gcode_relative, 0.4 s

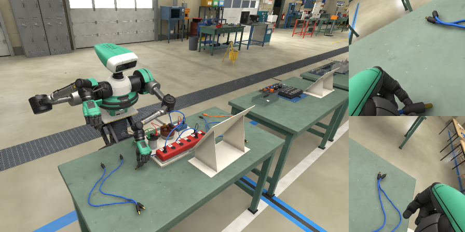R 466 -324 320, 1 1 -100, 99 -14 1, 16, tips 15 25 124, 16 68 125, 6 44 74, -10 40 66, -21 39 60. L 539 -135 30, 0 -21 -98, -100 -5 1, 2, tips 15 -34 124, 16 -59 125, 6 -44 71, -9 -40 63, -21 -39 56. Base. Camera 1429 -644 917, -67 57 -48, 63 77 4

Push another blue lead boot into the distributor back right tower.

T1 G91 G1 X0.0 Y0.0 Z0.0 A0.0 B0.0 C0.0 S15.1
T2 G91 G1 X-0.2 Y0.6 Z3.0 A0.0 B0.0 C0.0 S0.0
T2 M100 (middle) 0.1 -0.2 -3.5
T2 M100 (ring) -0.9 0.2 -2.7
T2 M100 (little) -0.7 -0.4 -2.2
